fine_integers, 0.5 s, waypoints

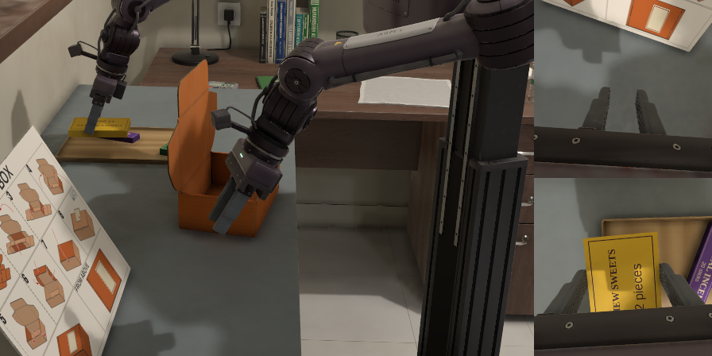R 606 -482 87, 33 -10 -94, -30 -95 0, 84. L 529 243 161, 51 -6 -86, -12 -99 0, 30. Base. Camera 886 1387 739, -33 -86 -39, -94 34 2
60611,-48164,8671,30066,-4639,5404,8403,52893,24254,16103,29992,-1774,8240,3017,0,0,0

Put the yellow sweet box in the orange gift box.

60559,-42127,18726,30963,183,5439,8188,52876,24310,16085,29979,-1762,8218,3017,-36,25,-4
